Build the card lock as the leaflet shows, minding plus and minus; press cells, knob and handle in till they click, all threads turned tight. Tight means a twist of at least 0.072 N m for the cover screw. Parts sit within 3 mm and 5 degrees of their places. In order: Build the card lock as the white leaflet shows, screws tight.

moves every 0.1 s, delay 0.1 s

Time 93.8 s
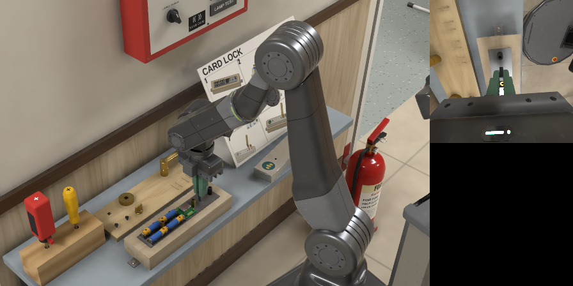C539 R489785553500600500573500432007e532656509

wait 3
R501500500500500500511
hold
R501499500
hold
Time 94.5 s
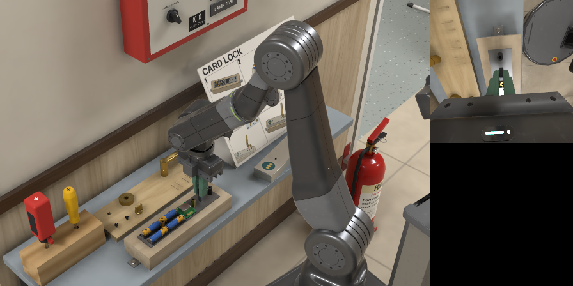C539 R490785553500600500573500432018e532656509

hold
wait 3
R500491499
R499483499
R492479501
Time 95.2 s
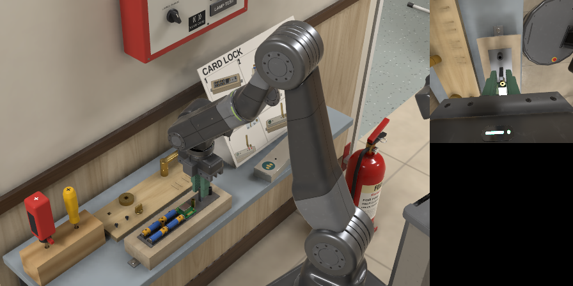C539 R489782553500600500573500432018e534655508

R481481503500500500536
R466493505500501500500
R454506507500502500500
R449515508500502500500
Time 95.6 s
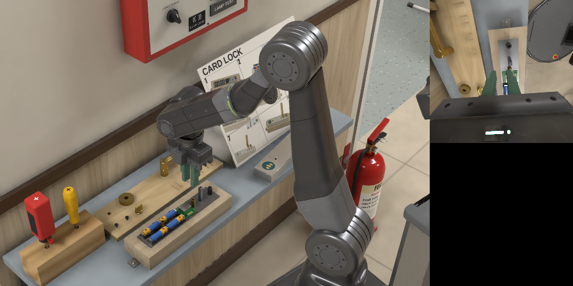C539 R478777555500600500572500431041e527658509

R451517508
R455516507500502501500
R459514506
R465512506500501501500
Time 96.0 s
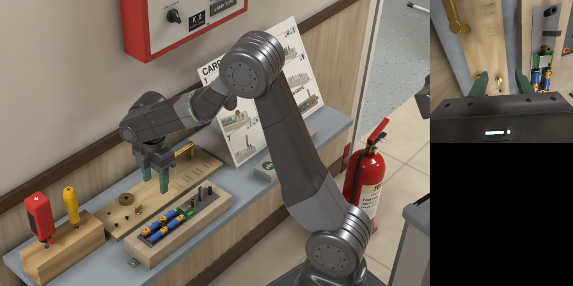C539 R456785558500600500570500429054e510667515

R471511505
R476510503500501501500
R481509502
R489508502
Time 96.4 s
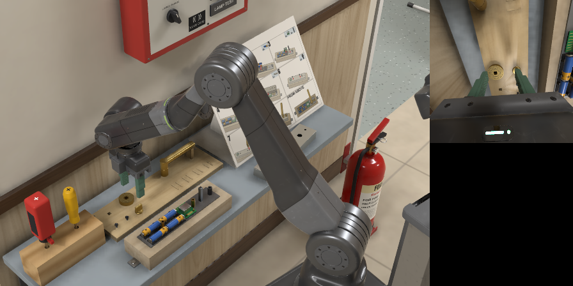C539 R443790560500600500570500428054e501674517

R495508501
R499505501500501500500
hold
hold
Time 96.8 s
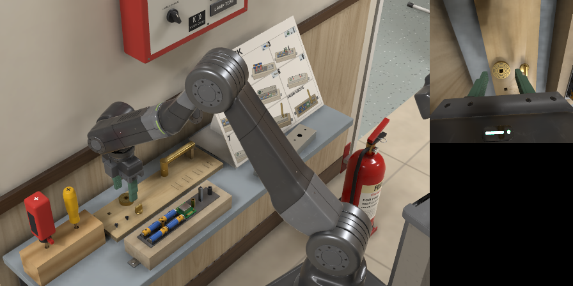C539 R441793561500600500569500428054e499676518

hold
R501503499
R501507499
R501508500
R501508500
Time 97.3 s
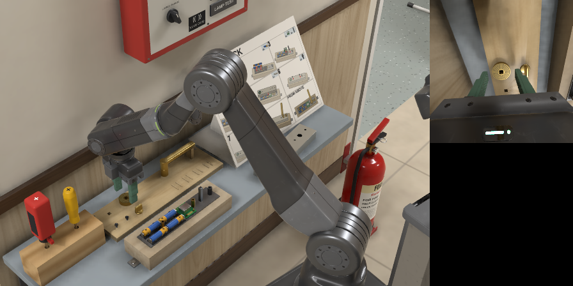C539 R441795560500600500569500428054e498677518

R502508499
R502507499
hold
R501500500
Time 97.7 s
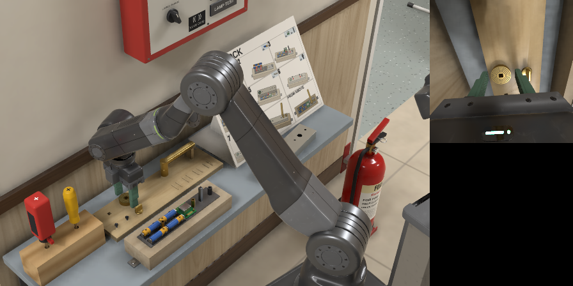C539 R441799560500600500569500428054e497679519

R501499500501500500460
R501499500501500500460
R501499500500500501460
hold
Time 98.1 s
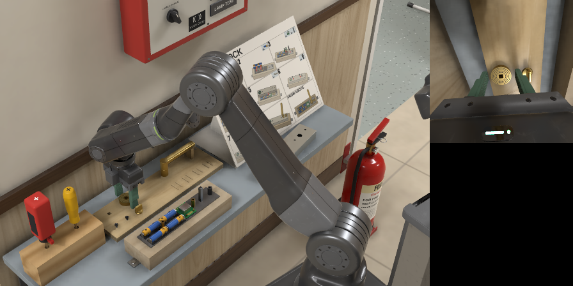C539 R441799560500600501569500428052e497679519

R501499500500500500460
R501499499500500500490
R501499499500500500490
R501499500500500500490
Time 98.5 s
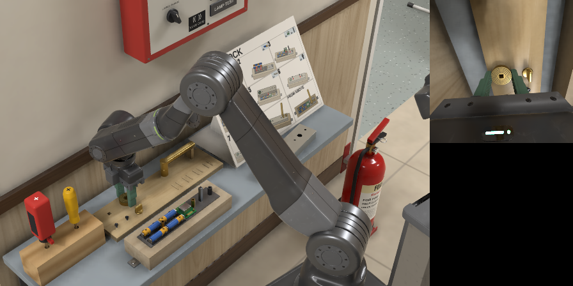C539 R441799560500600500569500428038e497678519

hold
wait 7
R501491500500499500500
R503483499
R511477498
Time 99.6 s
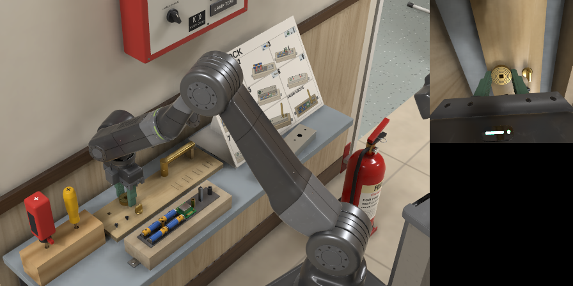C539 R441796560500600500570500428038e499677518

R521475497500499500500
R534476495
R545480493500499500500
R549482492
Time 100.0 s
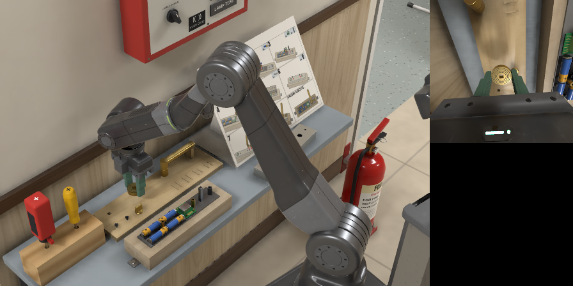C539 R452786559500600501570501429038e511667514

R549482492500499500500
R546484493500498499500
R541486494
R535488494
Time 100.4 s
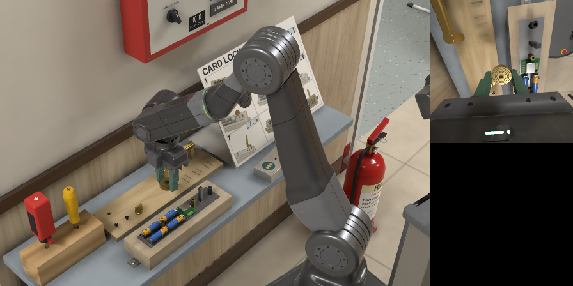C539 R473779555500600501572501431038e527658509

R531491495499499500500
R526495496
R522498497
R516501497
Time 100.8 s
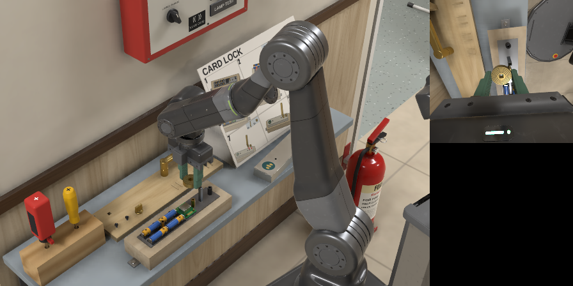C539 R486776553500600500573500431038e536655506

R510503498501499500500
R505502499
R502501499
hold
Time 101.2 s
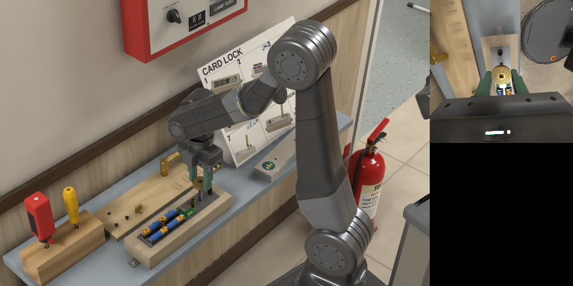C539 R490777553500600501573501432038e537654506

hold
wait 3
R500500501
hold
hold
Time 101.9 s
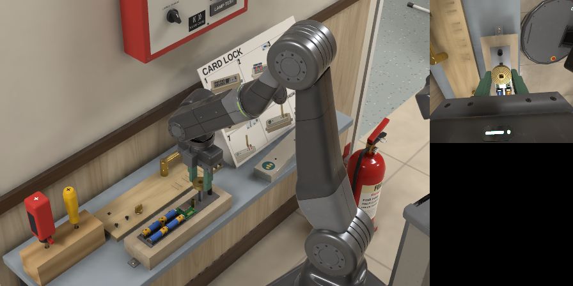C539 R489777553500600501573501432038e537654506

hold
R501501499
R501503499
R501506499
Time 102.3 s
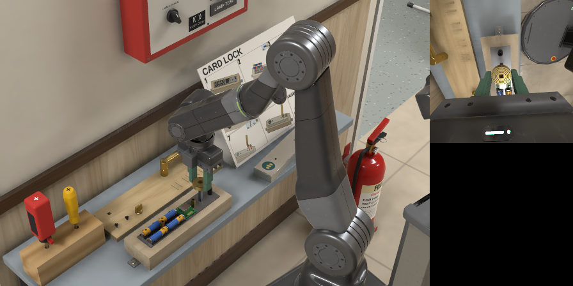C539 R489778553500600501573501432038e537654506

R501507500
R501510500
R501512500
R501513500
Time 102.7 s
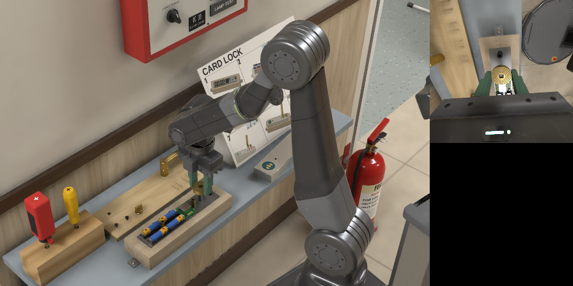C539 R490783553500600500573500432038e533656508

R501513500
R501513499
R500512499
R500510500
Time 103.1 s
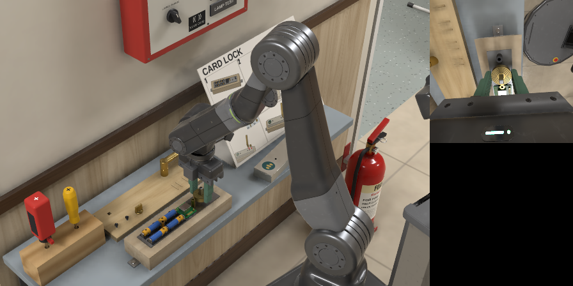C539 R490789553500600500573500432038e529658511

R501507500
R501503500
hold
hold
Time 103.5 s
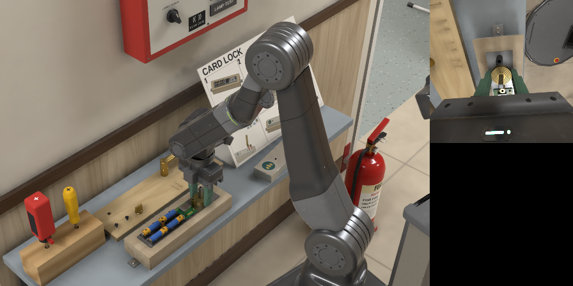C539 R490791553500600500573500432038e528658511

R500500500500500500510
hold
hold
hold
hold
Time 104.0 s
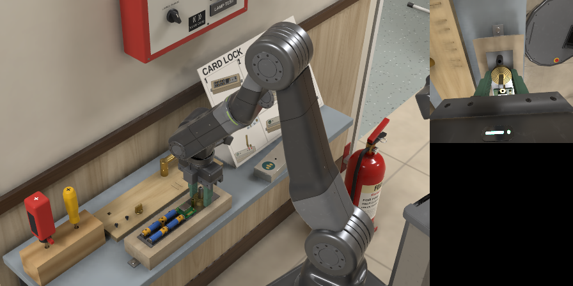C539 R489791553500600500573500432048e528658512

hold
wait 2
R501491500
R503482501500500500524
R511483509
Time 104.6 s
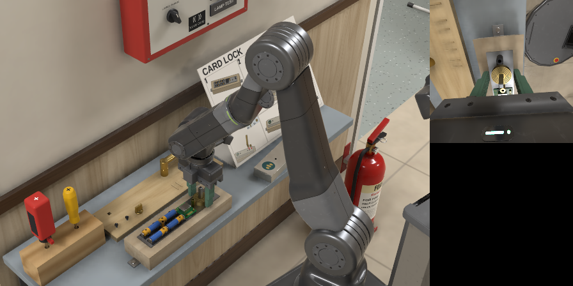C539 R490788553500600500573500432048e531657510

R521489520500499500500
R531497530500498500500
R538503536500497500500
R542506539
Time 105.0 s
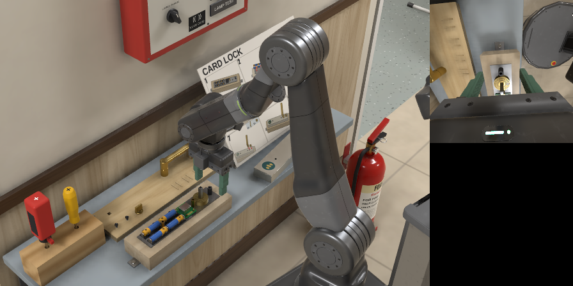C539 R500785563500600500575500433072e536656515

R543506541500498499500
R544506541500497499500
R543506541501497500500
R542506540501498500500
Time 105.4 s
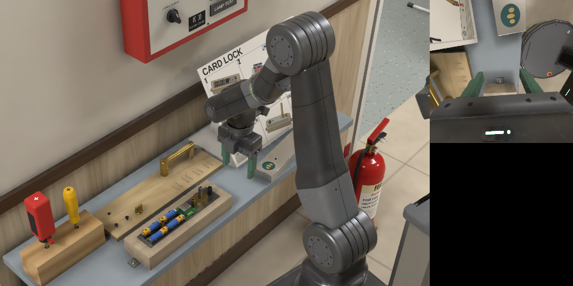C539 R519787582500600499577500436072e540659527

R541506539501498499500
R538505535501498499500
R533504531501498499500
R529504527500498499500
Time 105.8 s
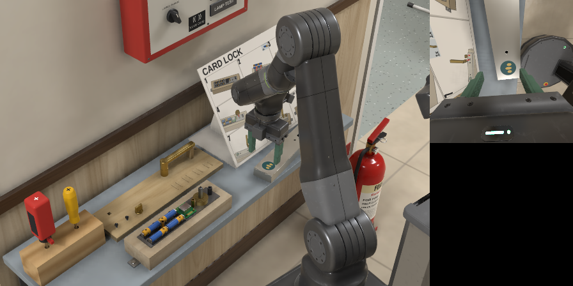C539 R536790598499600500579500439072e545663538

R525504524500498500500
R521503520
R517502515501499499500
R512501511
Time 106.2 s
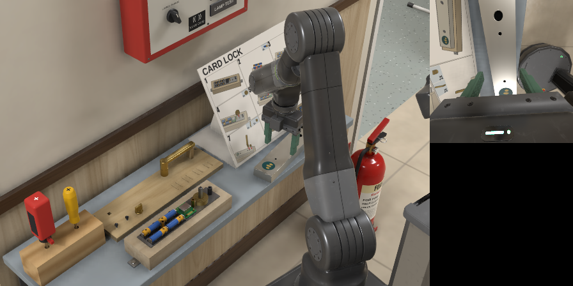C539 R547792609499600500580500441072e549666545

R509501508
hold
R501500500
hold
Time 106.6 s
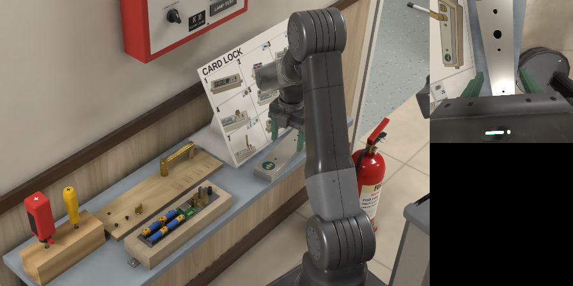C539 R550792612500600500581500441072e550667547

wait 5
R500498498
hold
hold
hold
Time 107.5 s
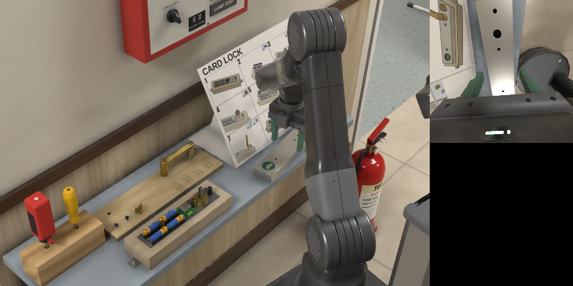C539 R550792612500600500581500441072e550667547

R500506499
R500512500
R499514500
R499514499
R500511499
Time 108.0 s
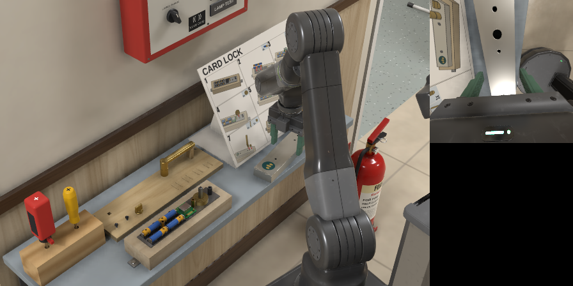C539 R550798612500600500581500441072e549670551

R500508499
R500504499
hold
hold
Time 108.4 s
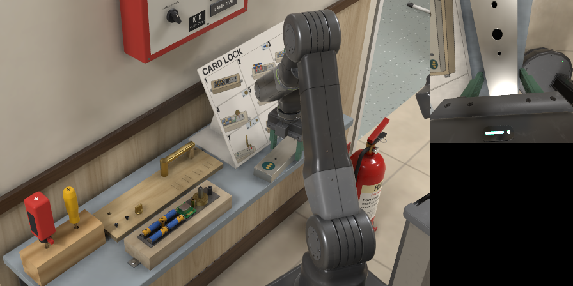C539 R550801612500600500581500441072e548671552

R500499499500500500460
R500499499500500500460
R500499499500500500460
hold
R500499499500500500460
R500499499500500500490
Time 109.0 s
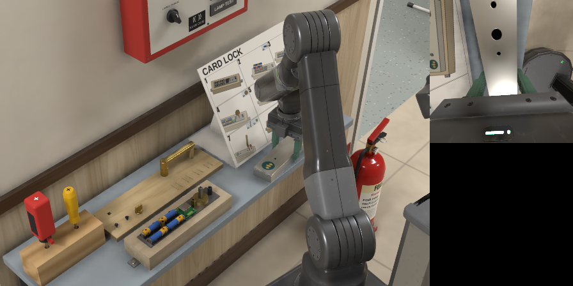C539 R549801612500600500581500441057e548671552

R500499499500500500490
R500499499500500501490
hold
hold
hold
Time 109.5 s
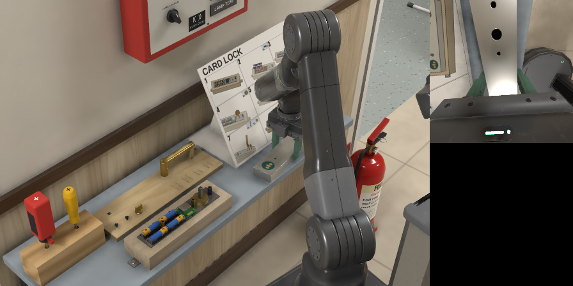C539 R549801612500600500581500441058e548671552

hold
R498491496500500500500
R494482492
R485478484
R476478475500501500500
R468477467500502500500
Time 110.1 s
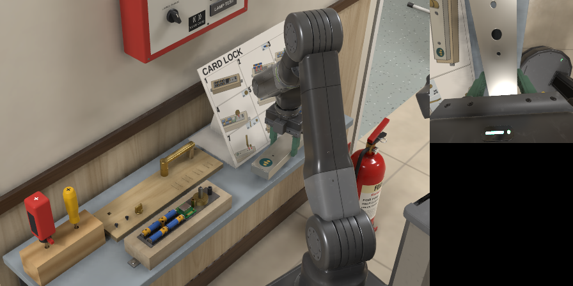C539 R545794607500600500581500441058e547665543

R462475462500502500500
R460473460500502500500
R460473459
R460474458499502501500
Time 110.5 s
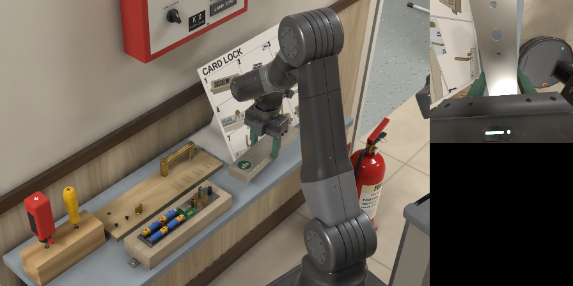C539 R528783590501600501579500438058e544657525

R459476458499502501500
R457484458500502501500
R456494456500502500500
R456501456499502500500
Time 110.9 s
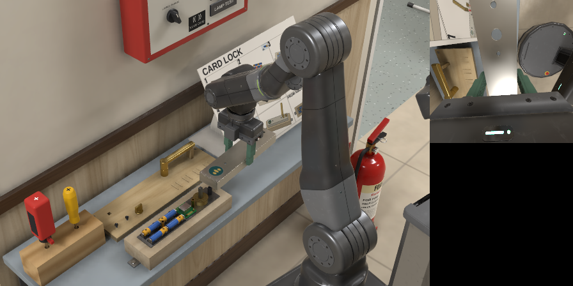C539 R509775572500600501577500436058e543654511

R457505458
R461507461500501501500
R464507464500502501500
R468505469
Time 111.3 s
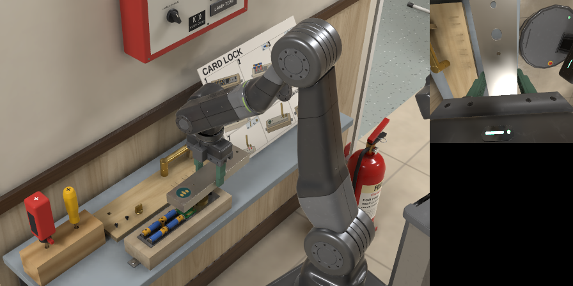C539 R491777553501600501575500434058e537654505

R473504473499501501500
R478504478
R482504482
R487503487500501500500
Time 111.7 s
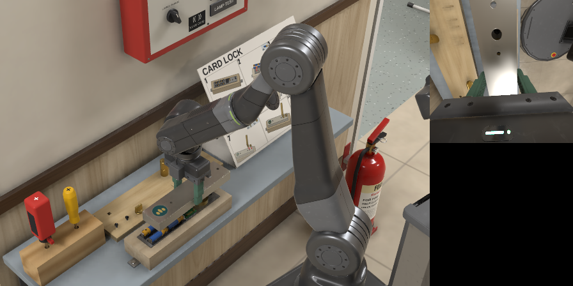C539 R480780542500600500574500433058e532655503

R492503492
R497502496
R500501499
hold
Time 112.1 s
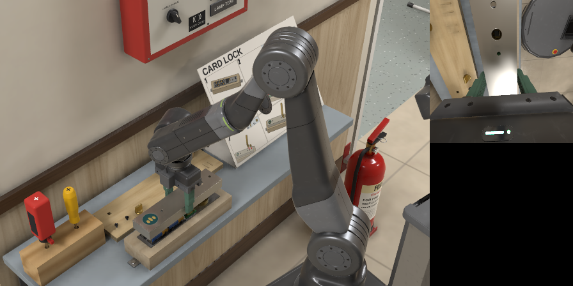C539 R477781539500600500573500432058e530656502

hold
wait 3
R501499501
hold
hold
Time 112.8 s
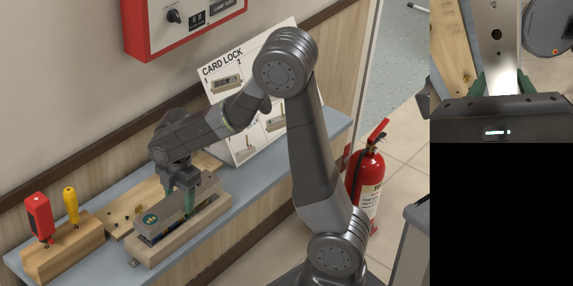C539 R477781539500600500573500432058e530656502

hold
R501501500
R501503500
R501505500
R501507500
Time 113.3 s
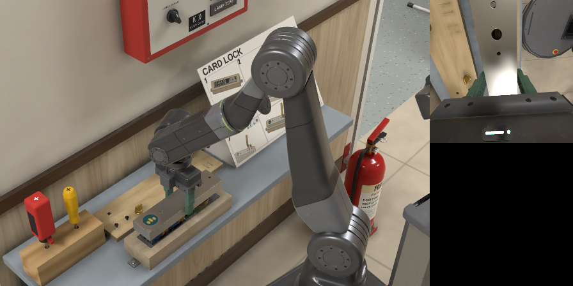C539 R477783539500600500573500432058e529657503

R501508500
R501507500
R501507500
R501507500
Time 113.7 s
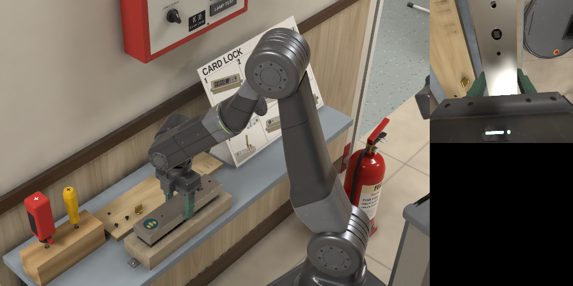C539 R477786539500600500573500432058e526658504

R501507500
R501507499
R501504499
hold
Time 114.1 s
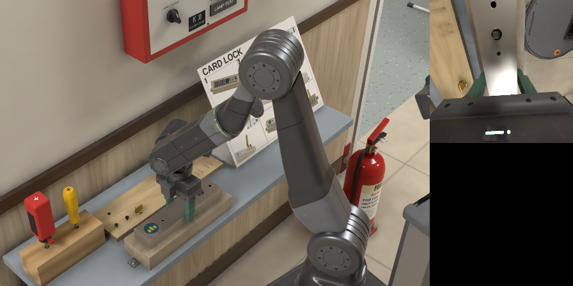C539 R477790539500600500573500432058e523659505

hold
R500500500500501501510
R500500500500501501508
hold
R501500500
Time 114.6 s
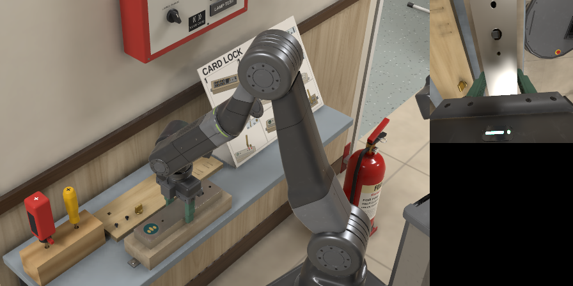C539 R477790539500600500573500432058e523659505

hold
hold
hold
hold
R501491500
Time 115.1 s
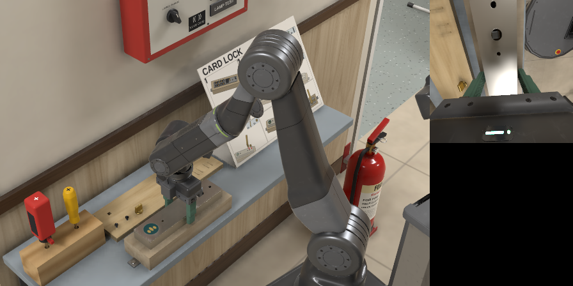C539 R477790539500600500573500432066e523659505

R499483500
R492478501
R482479502500500500460
R468488504500499500460
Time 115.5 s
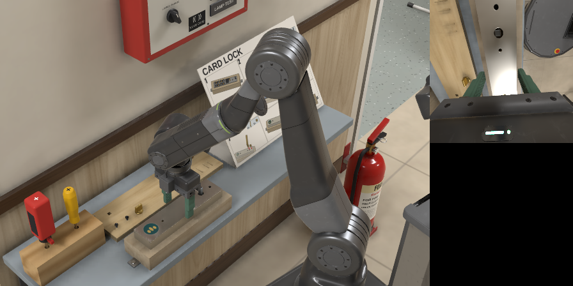C539 R474782540499600500573501431066e527657503

R457499505500499499460
R454504505
R458506505500500501460
R467511505500500501480
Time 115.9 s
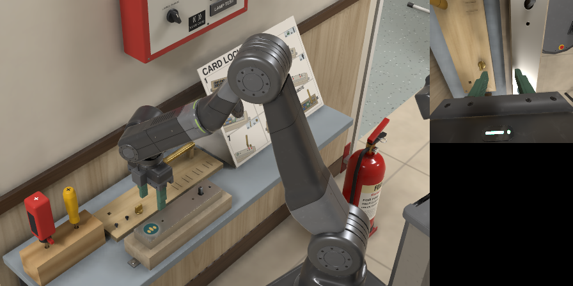C539 R455782542501600500573500432032e514664506

R475516503
R482518502
R487516502
R493513501
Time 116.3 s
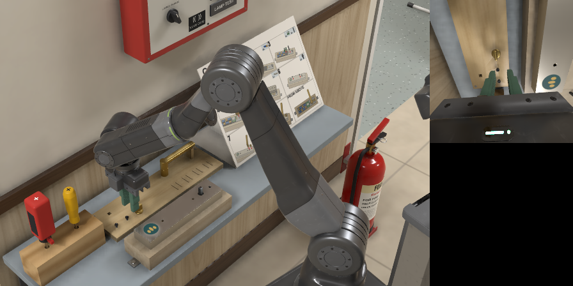C539 R445789543501600500573500432023e504670508

R498510500
R500505500
R501502500
hold
